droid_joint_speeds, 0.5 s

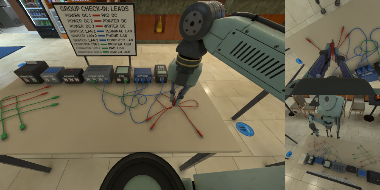R joints 95 112 -55 123 130 -105 -115, 501 -127 1001, -2 1 -100, 43 90 -1, 9. Torso joints 564. Base. Head 0 46. Camera 236 0 1295, 70 0 -72, 0 -100 0

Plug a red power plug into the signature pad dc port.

[-0.70, 0.12, -0.18, -0.21, -0.08, 0.12, 2.07, 1.00, -0.001, 0.000, 0.000, 0.000, 0.00, 0.00]
